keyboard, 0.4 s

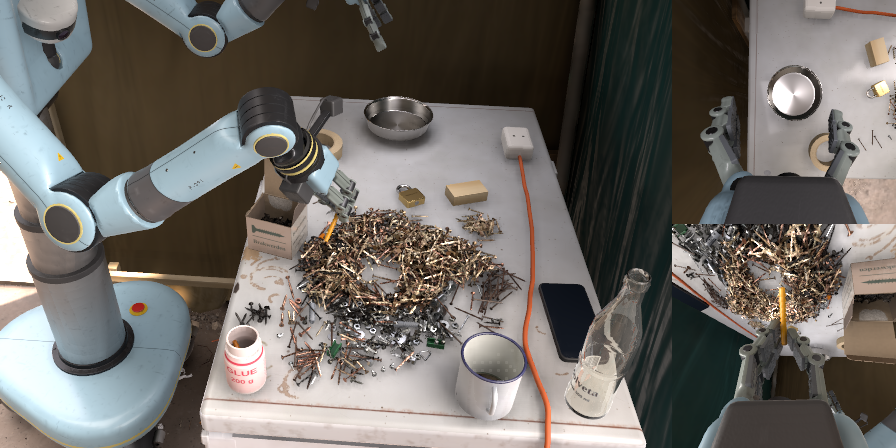R 20 595 786, 41 83 38, -83 18 52, 5. L 106 544 1296, 50 86 -3, -7 0 -100, 104. Camera 743, 1 63 78, 100 -2 0

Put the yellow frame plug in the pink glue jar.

R> a32 r10 s53 i10 e2 l5 x5
